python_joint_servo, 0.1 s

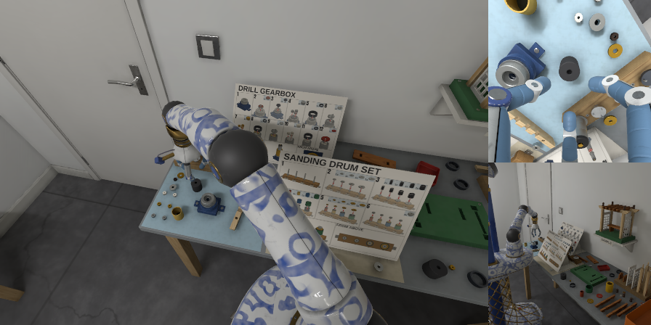R joints -50 55 -4 62 3 62 31, 466 446 118, 1 0 -100, 97 26 1, 51, tips 0 -34 147, 29 17 147, -29 17 146. Torso joints 582. Base. Camera 14 167 781, 61 13 -78, 20 -98 0
arm.servo_j([-0.872, 0.961, -0.070, 1.088, 0.055, 1.084, 0.542])
arm.gripper.move(0.051)
arm.move_thumb(0.000, -0.034, 0.147)
arm.move_index(0.029, 0.017, 0.147)
arm.move_middle(-0.029, 0.017, 0.146)
torso.move(0.582)
base.move(0.000, 0.000, 0.000)

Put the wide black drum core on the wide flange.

arm.servo_j([-0.871, 0.962, -0.069, 1.091, 0.056, 1.079, 0.541])
arm.move_middle(-0.030, 0.017, 0.146)
